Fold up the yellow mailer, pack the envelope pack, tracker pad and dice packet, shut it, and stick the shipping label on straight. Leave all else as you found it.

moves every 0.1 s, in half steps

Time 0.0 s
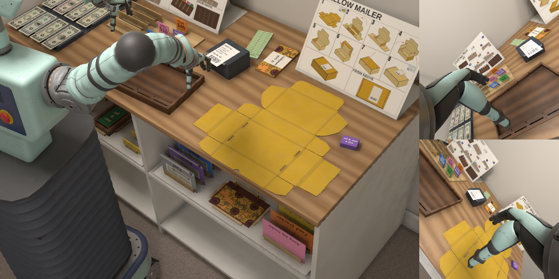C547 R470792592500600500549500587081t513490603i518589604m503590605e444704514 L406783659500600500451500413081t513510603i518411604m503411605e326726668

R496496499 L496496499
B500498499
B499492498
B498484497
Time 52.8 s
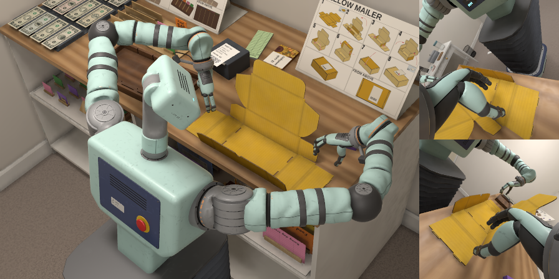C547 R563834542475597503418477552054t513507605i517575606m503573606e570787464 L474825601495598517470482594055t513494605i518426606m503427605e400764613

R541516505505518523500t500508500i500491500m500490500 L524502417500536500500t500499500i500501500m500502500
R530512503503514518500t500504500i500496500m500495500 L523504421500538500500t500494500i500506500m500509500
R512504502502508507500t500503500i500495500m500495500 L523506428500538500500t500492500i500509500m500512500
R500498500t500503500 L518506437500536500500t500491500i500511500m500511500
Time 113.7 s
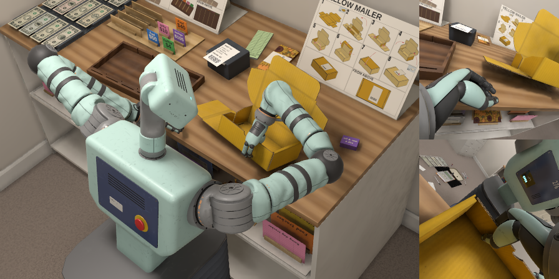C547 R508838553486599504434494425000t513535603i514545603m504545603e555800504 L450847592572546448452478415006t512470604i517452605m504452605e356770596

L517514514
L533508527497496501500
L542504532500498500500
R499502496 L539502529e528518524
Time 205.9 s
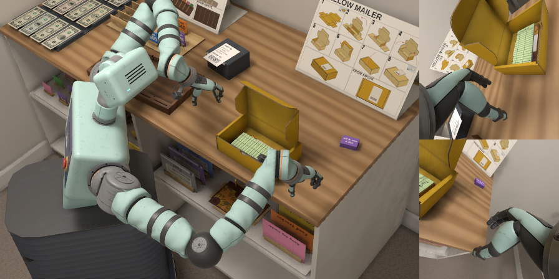C547 R545836517498600501589502546056t513505604i518574605m503573605e475814456 L474826606497599512401499484066t513499605i518421607m504420605e434772669

R575528547499504496500 L529474601488516498500m500499500
R543516529 L534472599485512500500i500498499
R512502510 L532470592486510498500i500497498
L518480554492506498500i500497498
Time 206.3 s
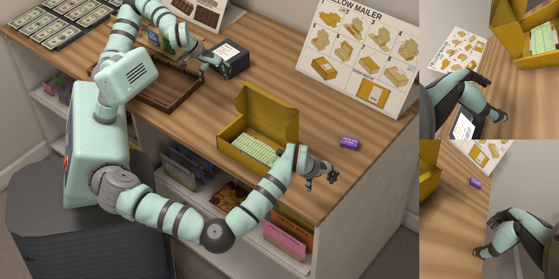C547 R556840523499600500590501545056t513505604i518574605m503573605e481817466 L480821625499600502400499493070t513502604i517421607m504419605e412783685

L503492516t500497500i500493498m500501500
R501500498 Lt500491501i500497499m500503500
Lt500485501i500502501m500505500
Lt500503500i501496499m500499500
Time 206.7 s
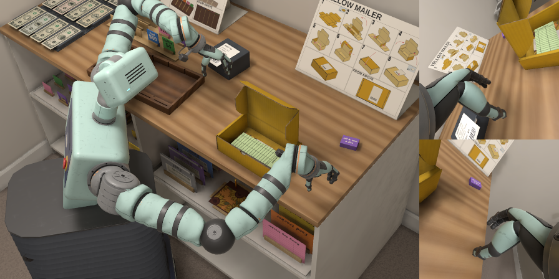C547 R556841523500600500590500545056t513505604i518574605m503573605e481818466 L482820630500600500400500495061t513495605i517421607m504421605e410784686

Li501497498m500498500
R496494499 L497496497
Li500501499
L499498497
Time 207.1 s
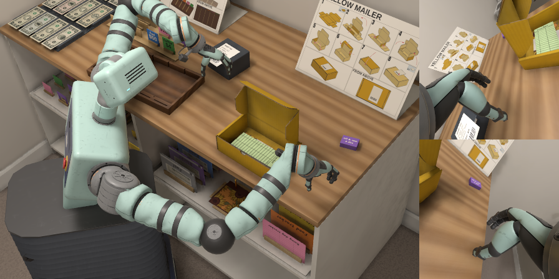C547 R556840523500600500590500545056t513505604i518574605m503573605e481818466 L482820629500600500400500495070t513501605i518418605m504420605e410783686

R498496499
hold
hold
R496488499 L496490499
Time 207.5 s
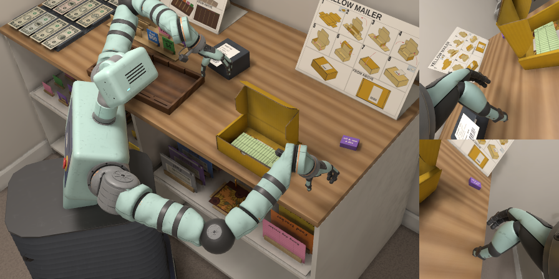C547 R556840523500600500590500545056t513505604i518574605m503573605e481817466 L482820629500600500400500495070t513502605i518419605m504420605e410783686

R494470498e496476507 L494474498e504490499
R494452498501500498500e490456512 L492456498501500498500e503474499
R494440500e488450517 L492444499e501462496
R494446500e491456522 L494446500e504464495
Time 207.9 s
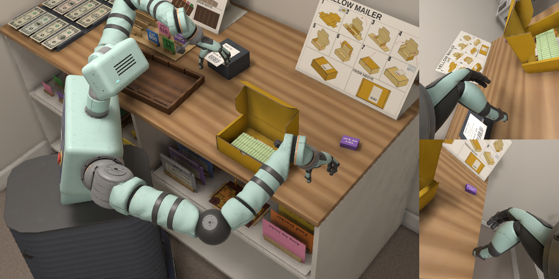C547 R555829523501600501590499545056t513505604i518574605m503573605e479809467 L480810629501600501400501495070t513502605i518419605m504420605e410778685

R498456499e491460522 L500454500e504466495
R503464499e491460520 L503462499e504466495
R502468501e491464520 L503466499e501468496
R498470499e491470522 L500468500e503472497
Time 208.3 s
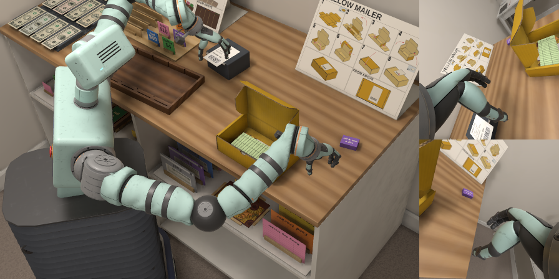C547 R555822523500600501589500545056t513505604i518574605m503573605e477799471 L481802629500600501400500495070t513502605i518419605m504420605e409770684

R498478499e490470524 L500476500500500500500e503474497
R499494502e495486522 L500490500
R500502500499500502500e501502515 L500500500
L503502499499500502500
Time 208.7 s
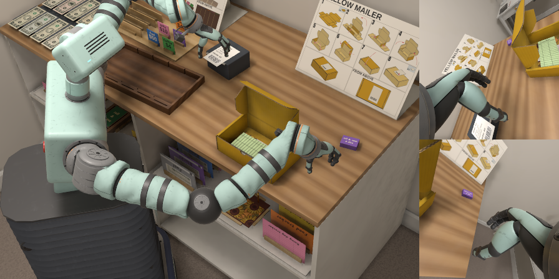C547 R555820523499600500590501545056t513505604i518574605m503573605e475796474 L481800629500600500400500495070t513502605i518419605m504420605e409766684

hold
hold
hold
B500496504
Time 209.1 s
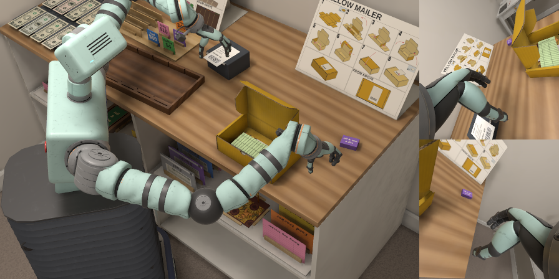C547 R556820523499600500589500545056t513505604i518574605m503573605e476796474 L482800629499600500400499495070t513502605i518419605m504420605e409766684

B501488513
B502478523
B503468533
R499500491 B504460542
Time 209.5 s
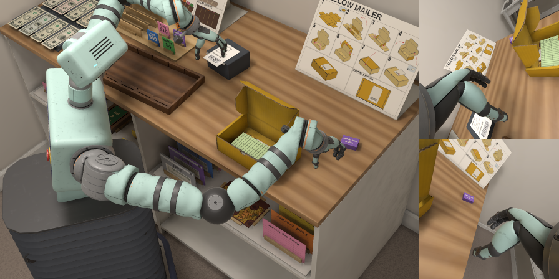C547 R561820528499600500585501552056t513505604i518574605m503573605e483796472 L478800628499600500401499486070t513502605i518419605m504420605e403766677

L498494493 B505452550
B506445557
B507441562
B508438566
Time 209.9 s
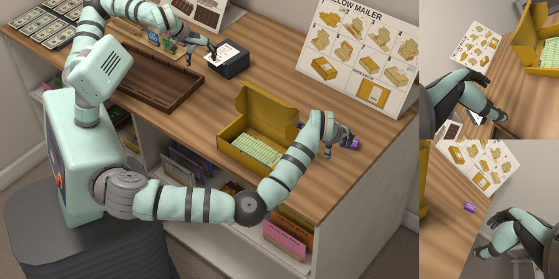C547 R568820537499600500576500565056t513505604i518574605m503573605e503796470 L471800623499600500404499471070t513502605i518419605m504420605e389766658

B508435568
B508434569
B508435567
B508438564
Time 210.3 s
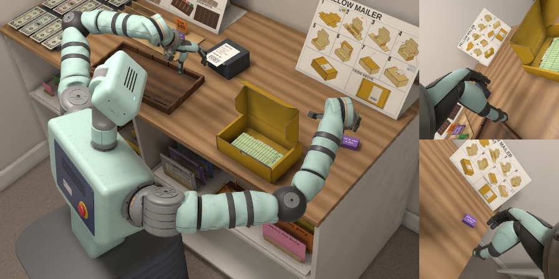C547 R578820553499600500559500581056t513505604i518574605m503573605e527796473 L464800613499600500414499449070t513502605i518419605m504420605e376766632

B507442561
B506448555
B506455548
B504463539
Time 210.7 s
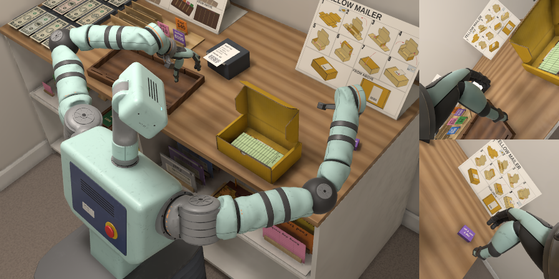C547 R583820566499600500545500589056t513505604i518574605m503573605e546796478 L460800607499600500423499436070t513502605i518419605m504420605e369766610

B503471530
B502481520
B501491509
hold
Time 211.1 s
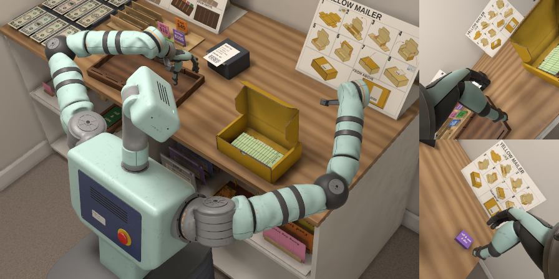C547 R584820570499600500541500591056t513505604i518574605m503573605e553796481 L459800604499600500426499432070t513502605i518419605m504420605e368766601

hold
hold
hold
hold
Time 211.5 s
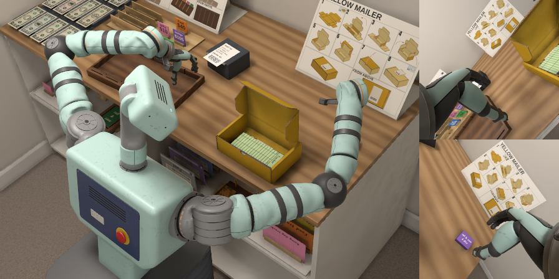C547 R583820570499600500541501591056t513505604i518574605m503573605e553796481 L459800605499600500426499432070t513502605i518419605m504420605e368766601

hold
hold
hold
R503524505
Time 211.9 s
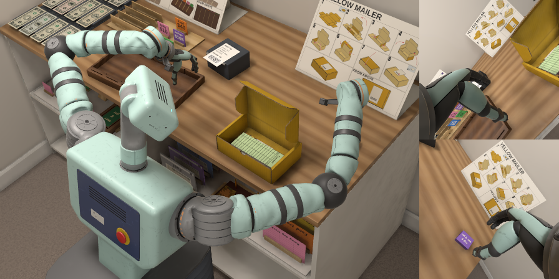C547 R583821571499600500541500591056t513505604i518574605m503573605e553796481 L459800605499600500426499432070t513502605i518419605m504420605e368766601

R507554511
R510564514501502498500
R510564514
R508562513
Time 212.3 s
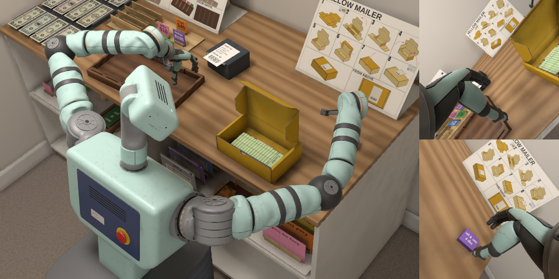C547 R586836574499600500541501591056t513505604i518574605m503573605e551802484 L459800605499600500426499432070t513502605i518419605m504420605e368766601

R507556511
R503532505
R500508500
hold
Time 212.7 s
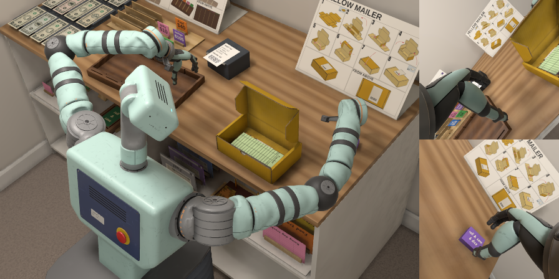C547 R587842576500600500541500591056t513505604i518574605m503573605e549805487 L459800605499600500426499432070t513502605i518419605m504420605e368766601

hold
R498516499i500499500
R498534499500502500500
R499538497
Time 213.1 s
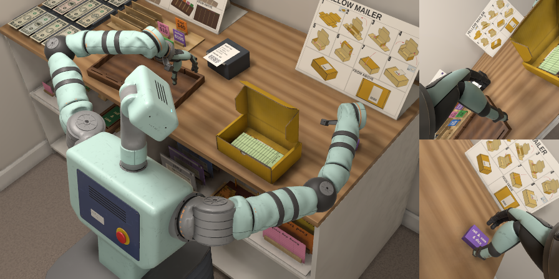C547 R587847576500600500542500591056t513505604i518573605m503573605e548807487 L459800605499600500426499432070t513502605i518419605m504420605e368766601

R499534497
R496528499
R497524497
R499514496
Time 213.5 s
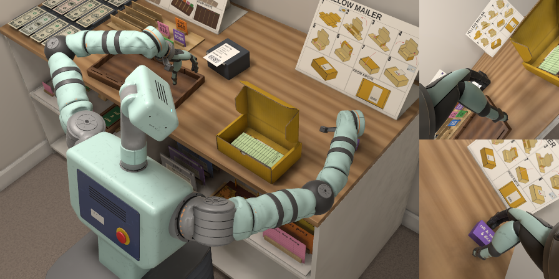C547 R587855576500600500542500591056t513505604i518573605m503573605e547811487 L459800605499600500426499432070t513502605i518419605m504420605e368766601

R499502497
hold
Rt500503500i500496500m500497500
Rt500509500i500490500m500492500
Rt500512500i500487500m500488500
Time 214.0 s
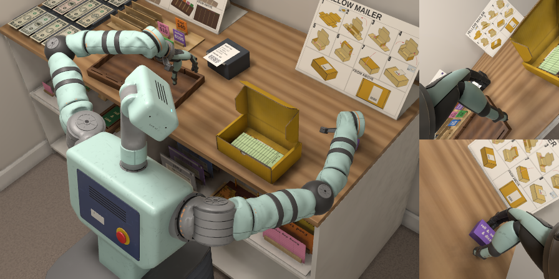C547 R587855576500600500542500591050t513508605i518569605m503571605e547811488 L459800605499600500426499432070t513502605i518419605m504420605e368766601

Rt500512500i500489500m500488500
Rt500509500i500496500m500495500
Rt500498500i500501500
Rt501508498i500494499m500498499
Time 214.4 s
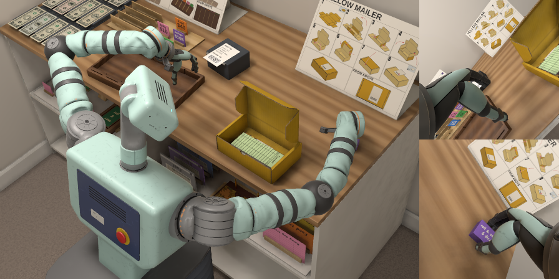C547 R587855576500600500542500591035t513515605i518562605m503562605e547811488 L459800605499600500426499432070t513502605i518419605m504420605e368766601

Rt501518495i500487497m501494498
Rt502527492i500482495m501491497
Rt502525493
Rt502526493i499481495m500490498
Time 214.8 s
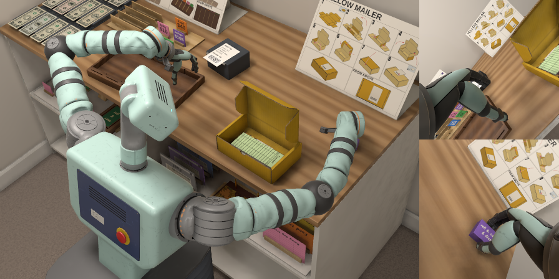C547 R587855576500600500542500591032t513517604i519560605m504561605e547811488 L459800605499600500426499432070t513502605i518419605m504420605e368766601

hold
Ri499483495
R497492497t503523494i499485496m500492498
R494464494t502521495i499486497m500493498
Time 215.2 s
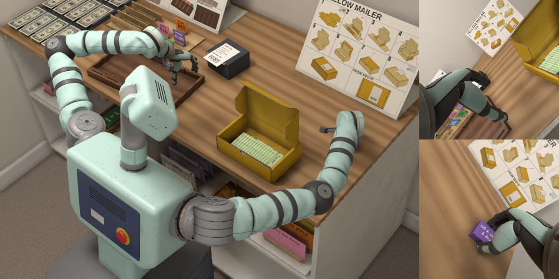C547 R586854576500600500542500591032t513516604i518560605m504561605e547811487 L459800605499600500426499432070t513502605i518419605m504420605e368766601

R487436489t502519495i499487497
R471428472t502518496i499488497m500494498
R453430456t502517496i499489497
R442440446t501516496
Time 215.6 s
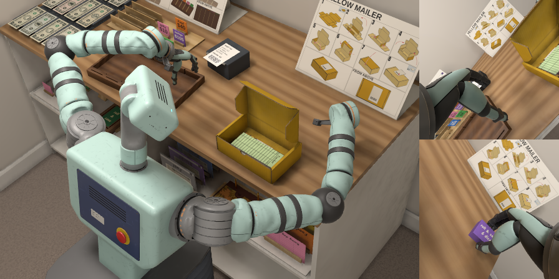C547 R581840570501600500542500591032t513516604i517560605m503561605e552807478 L459800605499600499426499432070t513502605i518419605m504420605e368766601

R435452440499502502500e521482435
R432464436499506502500t501518496i500488497
R429476433499508502500t501521495i500487496m500494498
R427486433499508502500t501522494i500486496m500493498
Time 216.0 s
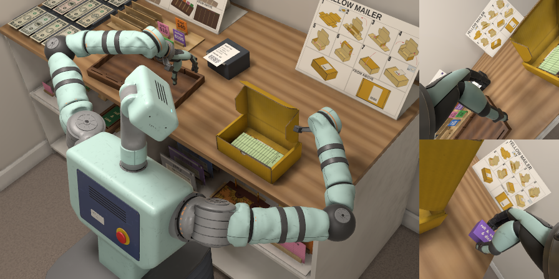C547 R566833557501600501546499589032t513516604i518560605m503560605e556804462 L459800605499600499426499432070t513502605i518419605m504420605e368766601

R427488433499510502500
R428488431497510503500
R424488434497510503500
R418490447499512502500
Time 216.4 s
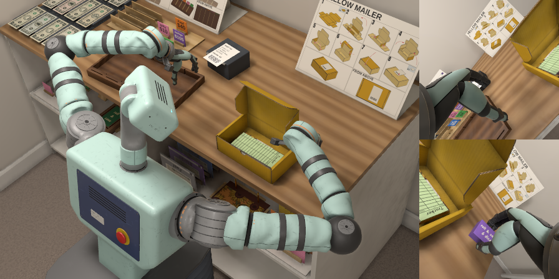C547 R550830542501600501553499585032t513516604i518560605m503560605e557799450 L459800605499600500426499432070t513502605i518419605m504420605e368766601

R412492466499514502500
R409494496497516503500
R410496526497516501500
R415496549497516501500
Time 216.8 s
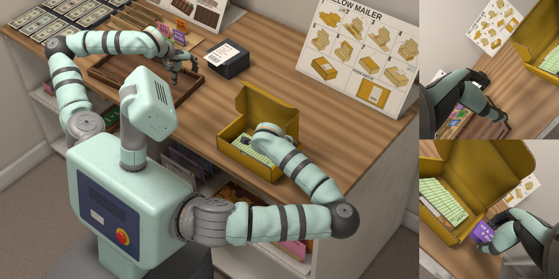C547 R529830541501600500563499577032t513516604i518560605m503560605e557797460 L459800605499600500426499432070t513502605i518419605m504420605e369766601

R424498562499514502500t502521495
R433500571500508500500
R442500576500504500500e467508605
R447502580
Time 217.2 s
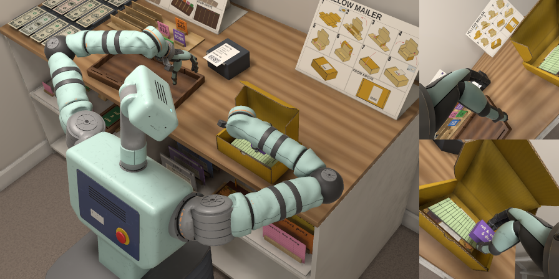C547 R514831558500600499568501573032t513516604i518560605m503560605e552796485 L459800605499600500426499432070t513502605i518419605m504420605e368766601

R455504576t502520495i499487497m500494498
R473500546
R491498514
hold
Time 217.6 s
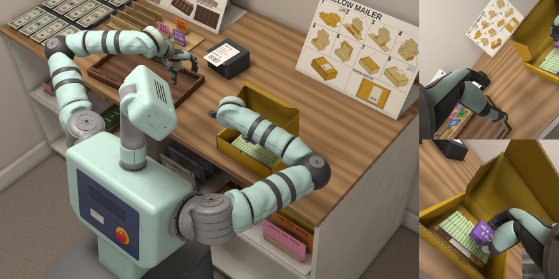C547 R509831567500600499568501573032t513516604i517560605m503560605e546796496 L459800605499600499426499432070t513502605i518419605m504420605e368766601

hold
hold
hold
R501498498
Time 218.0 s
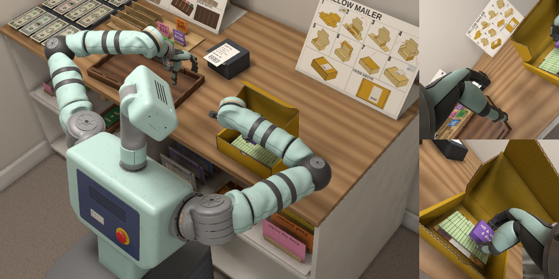C547 R509831567500600500568500573032t513516604i517560605m503560605e546797496 L459800605499600500426499432070t513502605i518419605m504420605e368766601

hold
R501498496
hold
hold
hold
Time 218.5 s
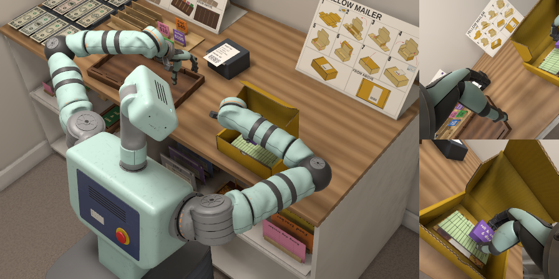C547 R510832566500600500568500573032t513516604i517560605m503560605e546797496 L459800605499600500426499432070t513502605i518419605m504420605e368766601

R513522511t501519495
R522548522
R516560516
R508560502
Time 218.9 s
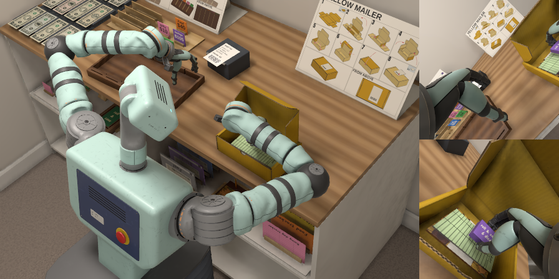C547 R513841570500600499568501573032t513516604i517560605m503560605e545804495 L459800605499600500426499432070t513502605i518419605m504420605e368766601

R501546496t500520495
R497530495t500515497i500490498m501495499
R499514497t500505499i500497499m500498499
Rt501499500i500501500m500501500
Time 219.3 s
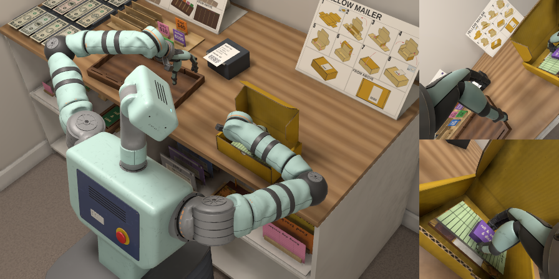C547 R513849570500600500568500573033t513515604i517560605m503561605e544810494 L459800605499600500426499432070t513502605i518419605m504420605e368766601

Rt501499500
Rt501499500i500502500m500502500
Rt500498500i500502500m500503500
Rt500495500i500507500m500506500
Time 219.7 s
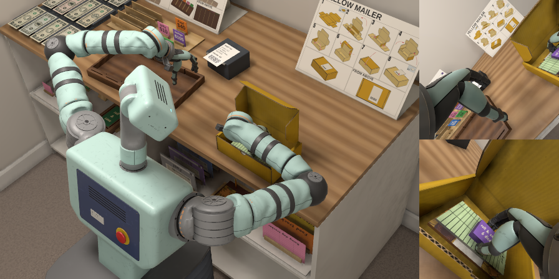C547 R513849570500600500568500573037t513513604i517563605m503563605e544810494 L459800605499600500426499432070t513502605i518419605m504420605e368766601

Rt500493500i500508500m500507500
Rt500496500m500506500
hold
hold
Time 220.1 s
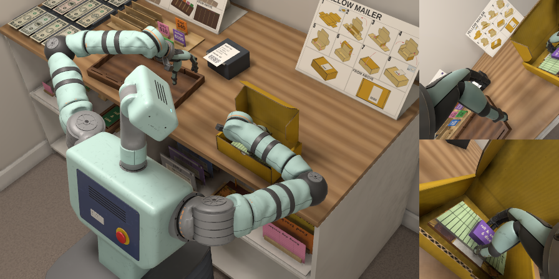C547 R513849570500600500568500573050t513508604i517570605m503570605e544810494 L459800605499600500426499432070t513502605i518419605m504420605e368766601

hold
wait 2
R499450497
R497408491500498500500t500498500i500502500m500502500
R491412463500486500500
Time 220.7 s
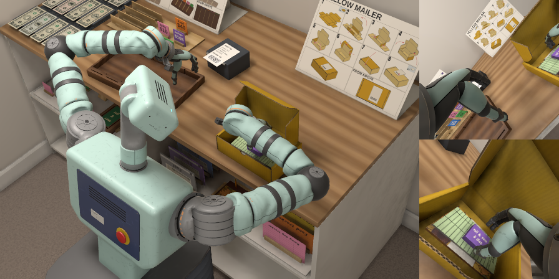C547 R513839569500600500568500574051t513508604i517571605m503571605e545803495 L459800605499600499426499432070t513502605i518419605m504420605e368766601

R487434435500474500500i500502500
R501460425500468500500t500497500i500503500m501503500
R519478428503464499500e532516414
R529488436503462499500t500497500i500503500m500503500e527526404
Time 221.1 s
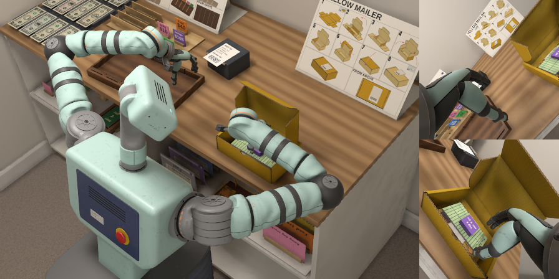C547 R513830557501600501552498586056t513505604i517573605m503573605e553800480 L459800605499600499426499432070t513502605i518419605m504420605e368766601

R536494440502462501500e520522397 L506494495
R540494441503464499500t500497500i500503500m500503500e513514393 L534478479500496500500
R540494441503464499500e506508395 L563462461500494500500
R544494447502464501500t500497500i500503500m500504500 L578456452503494499500
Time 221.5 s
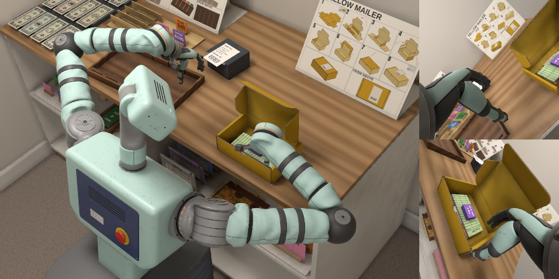C547 R522828543501600504522495598062t513502604i517577605m504577605e556803457 L466796601499600499428499431070t513502605i518419605m504420605e378765603

R548494454502464501500m500502500 L581458450503492499500
R554490463504464501500t500496500i500504500m500504500 L579466450
R558488468504464501500t500498500i500502500m500502500 L578474447501496498500
R560488475504462501500t500496500i500504500m500504500 L577484443501496498500
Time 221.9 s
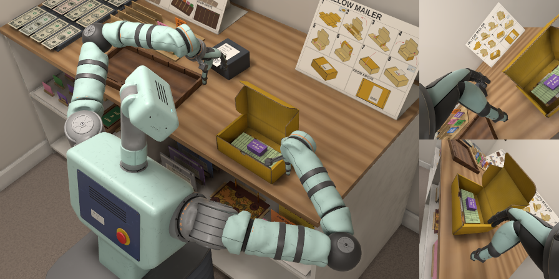C547 R534827534498600507494493600070t513498604i517581605m504581605e555801439 L485789590499600500431499427070t513502605i518419605m504420605e401758603

R560488481505462504500t500498500i500502500m500502500e492512479 L578492441
R562488490505464504500t500496500i500504500m500504500e497520501 L578498441
R559490500505464504500t500498500i500502500m500502500 L577502443
R554490515503464503500t500497500i500503500m500504500 L577502443
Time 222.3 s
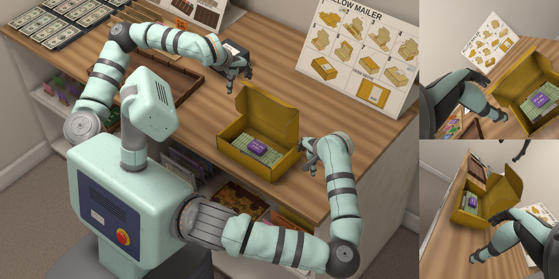C547 R548825532492599510466488593078t513494604i518585605m503584605e554804438 L503789577499600500432500427070t513502605i518419605m504420605e422754596

R549490530503464503500t500498500 L570500445
R542492547503464503500t500498500i500502500 L541500465
R538492558501464503500t500498499m500502500
R536492564502464501500
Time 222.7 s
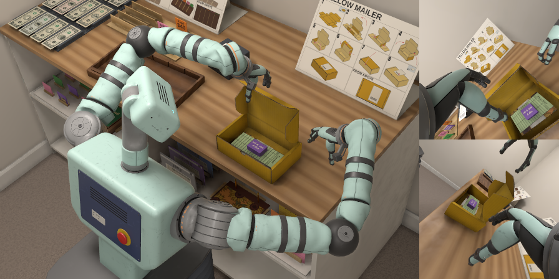C547 R558824540486599509445484582081t513492604i518587605m503587605e556805457 L514789569499600501432500427070t513502605i518419605m504420605e432753589

R531492560502468501500i500502499
R516494536502480501500t500499500
R503496511
hold
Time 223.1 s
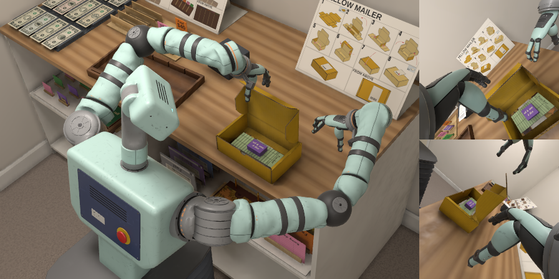C547 R563823551482598508430481569081t513490603i517585606m503588605e555802472 L514789570500600500432500427070t513502605i518419605m504420605e432753589

hold
hold
hold
L497498503
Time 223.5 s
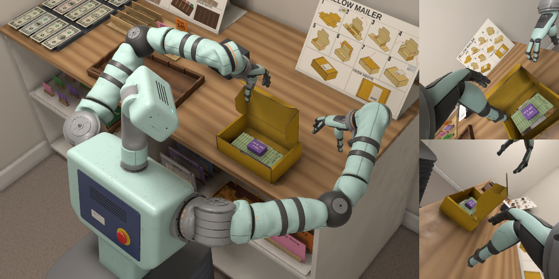C547 R564823551483598508430482569081t513491604i517585606m503588605e555802472 L514789570500600500432500427070t513502605i518419605m504420605e432754590

R494496500 L496498505
R494496500
hold
hold
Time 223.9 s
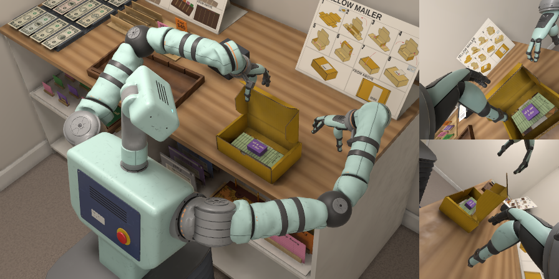C547 R563823551483598508430482569081t513491604i517585606m503588605e555803472 L513789571500600500432500427070t513502605i518419605m504420605e432754590

L506520508
L514542517
L510548514
L503546505
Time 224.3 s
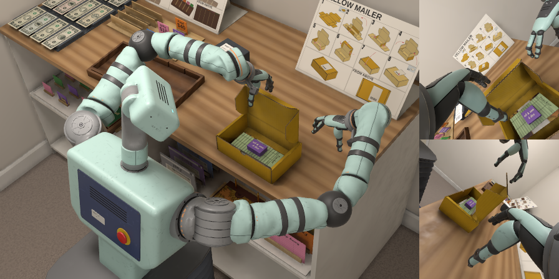C547 R563823551483598508430482569081t513491604i517585606m503588605e555803472 L516797573500600500432500427070t513502605i518419605m504420605e433759591

L485534487
L467520471e493510508
L462516463
R494500506 L462518463i500501500
